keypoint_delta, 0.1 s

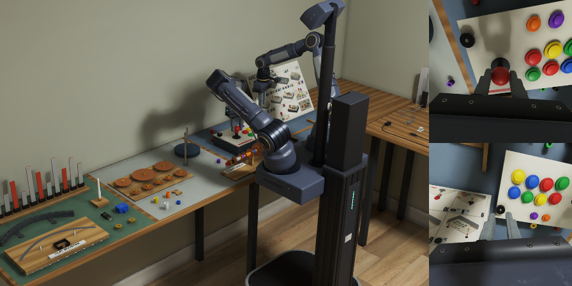R 252 1200 2952, 0 100 0, -53 0 -85, 19. L 116 1262 2766, 0 100 0, 88 0 48, 33. Base. Camera 1372, 0 44 90, 100 0 0

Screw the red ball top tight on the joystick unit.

R500500500 L500500500521500479479499521 B500500500
